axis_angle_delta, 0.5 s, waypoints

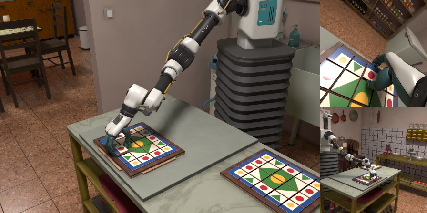R 389 -738 50, 0 0 -100, 42 -91 0, 46, tips 15 15 124, 24 77 125, 7 77 125, -10 42 56, -22 42 51. Base. Camera 1455 -749 751, -88 15 -45, 18 98 -3

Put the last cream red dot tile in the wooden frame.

position: 0.0 0.0 0.1; rotation: 0.31 -0.13 0.94 0.8; gripper: 6.1; thumb: 0.0 -0.6 0.0; index: 0.0 0.8 0.0; middle: 0.0 0.8 0.0; ring: 0.0 -0.1 0.4; little: 0.0 -0.1 0.3
base: 0.0 0.0 0.0
